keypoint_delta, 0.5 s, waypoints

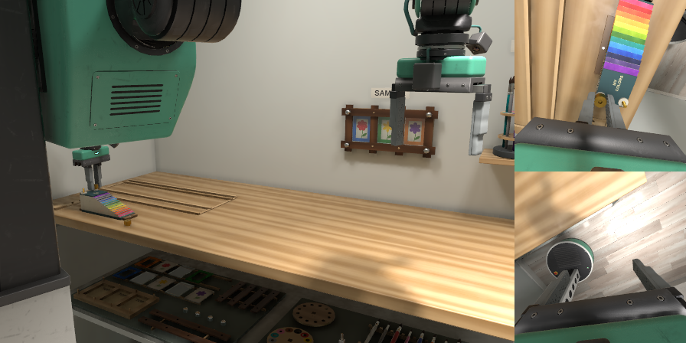R 260 103 642, 0 100 0, 66 0 -75, 110. L -532 347 1372, 0 100 1, -45 1 -89, 20. Base. Camera 424, 0 22 98, 100 1 0

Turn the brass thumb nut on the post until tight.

R500500500501500500501500500 L501501499487499530511500473 B500500500
